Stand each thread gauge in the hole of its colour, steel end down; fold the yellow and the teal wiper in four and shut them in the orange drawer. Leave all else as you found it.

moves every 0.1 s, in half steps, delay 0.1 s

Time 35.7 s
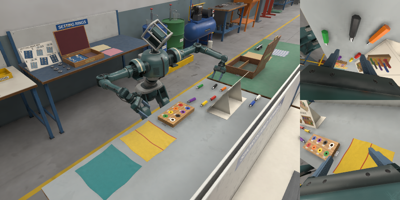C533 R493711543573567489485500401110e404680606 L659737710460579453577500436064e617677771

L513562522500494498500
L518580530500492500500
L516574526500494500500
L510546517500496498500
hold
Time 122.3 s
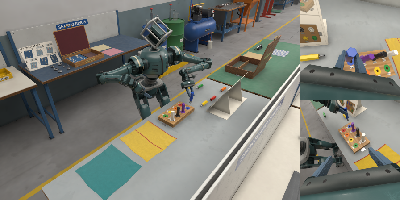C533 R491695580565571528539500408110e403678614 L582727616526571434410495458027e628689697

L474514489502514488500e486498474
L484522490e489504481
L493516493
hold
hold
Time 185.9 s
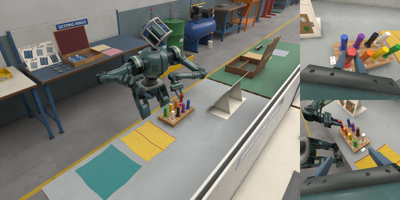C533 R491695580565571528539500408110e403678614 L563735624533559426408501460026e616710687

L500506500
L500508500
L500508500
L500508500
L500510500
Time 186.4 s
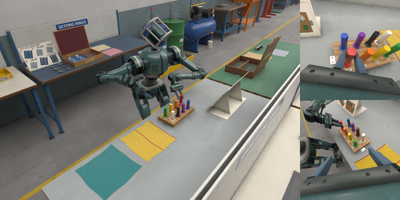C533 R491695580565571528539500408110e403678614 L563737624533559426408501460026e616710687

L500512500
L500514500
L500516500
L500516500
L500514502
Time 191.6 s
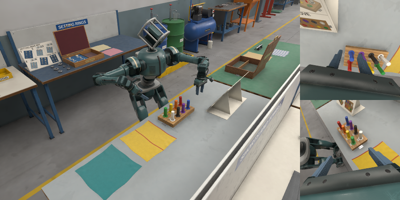C533 R486695574565571528539500408110e397678607 L594711602500600499425500434046e612676673

B506474502
B506472502
B506470502
B506468502
B507467502
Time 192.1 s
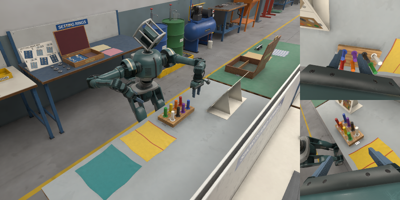C533 R477695564565571528540500408110e387678596 L584711593500600499426499433046e602676664

B508465502
B508464503
B508463503
B508461503
B508460503
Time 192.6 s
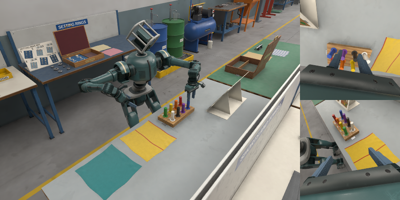C533 R465695550564571529541500409110e375678582 L572711581500600499426500433046e590676651

B508459503
B509459503
B509458503
B509458503
B509458503
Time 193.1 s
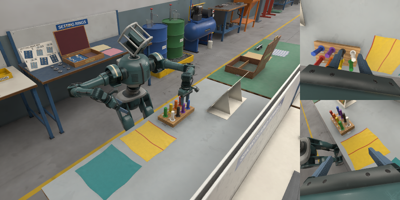C533 R451695535564571530542500409110e361678565 L558711566500600499427500432046e575676637

B509459503
B509459503
B508459503
B508459503
B508459503
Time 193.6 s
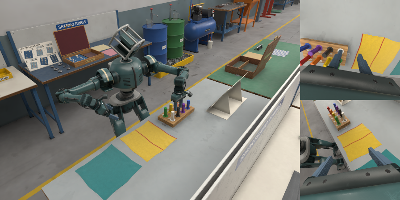C533 R437695518564571530543500410110e347678548 L544711551500600499428500431046e560676622

B509460503
B508462503
B508464503
B507465503
B507466502
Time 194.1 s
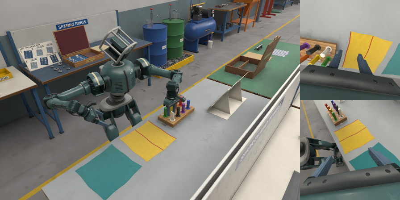C533 R425695503563571531544500410110e334678531 L531711537500600499428500430046e546676608

B507468502
B507469502
B506471502
B505473502
B505476502
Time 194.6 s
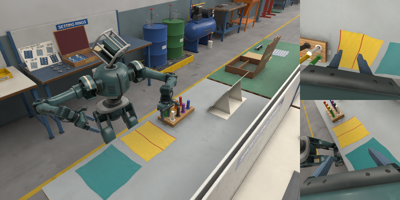C533 R414695490563571532544500410110e324678518 L520711525500600499429500430046e535676596

B505478502
B504480502
B504482501
B503485501
B503488501
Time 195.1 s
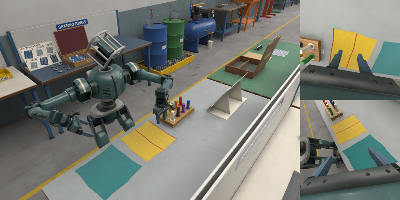C533 R407695481563571532545500411110e316678509 L513711517500600499429500429046e528676588

B502490501
B501493500
B501495500
hold
hold
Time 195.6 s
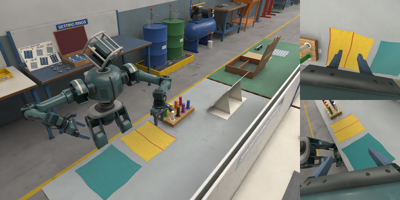C533 R404695478563571532545500411110e313678505 L510711513500600499430500429046e524676585

hold
hold
hold
hold
R521514519501512508460 L502514498
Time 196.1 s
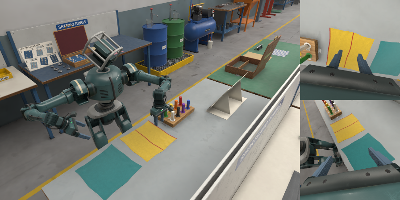C533 R404695478563571532545500411110e313678505 L510711513500600499430500429046e524676585

R542528541502524518460 L501530496
R552534551503530522460 L503540494
R551534549503530522460 L503538494500502500500
R549534550505530520460 L503536494
R549532550505530520467 L501536494
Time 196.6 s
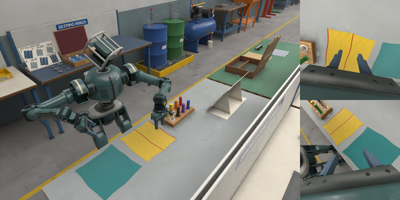C533 R415703488557579521524508403074e315679503 L511719512500600499429500430046e524679584

R549532550503530522500 L503536494
R549532550503530522500 L503538494
R549534550503530522500 L503538494
R547534550503530522500 L501536494500502500500
R547532550503530520500e589504455 L503536495
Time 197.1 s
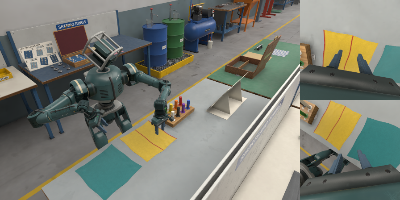C533 R428711502546588509496512401046e328682493 L512729510500600499429500430046e523684584

R547532550503530520500 L503536495
R548532552503530522500 L503538494
R548532552503532522500 L503538494
R547532550503532520500 L503536494500502500500
R545532550503530520500 L501536496
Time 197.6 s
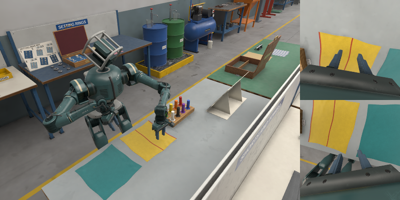C533 R441719515530595501467512406046e355684483 L513738508500600500428500430046e522688583

R546532552503530520500 L501536494
R548532552503530520500e612500505 L503536494
R548540556502526516500 L503536494e495508495
R546550558502520512500 L503536494e493510493
R545556560501516510500 L503534494e493510495
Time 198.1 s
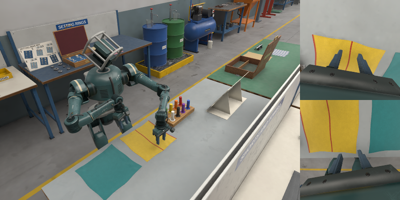C533 R453729530514599499443507418046e384685483 L513748507500600500428500431046e521692582

R545558560501516510500 L501538494500502500500e491516495
R547556560501516510500 L501538494
R547556562501516510500 L501534496
R547556562501516510500 L504520497
R542554557501516510500 L502508498
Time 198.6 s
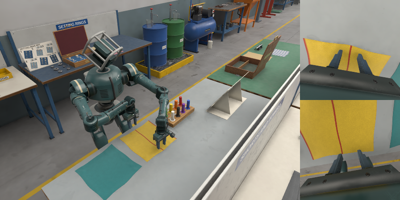C533 R465744546504600499431502427046e407693493 L514757505500600500427500431046e518696580

R525548535
R510540513
R500536500
R500532500502500500500
R500522500
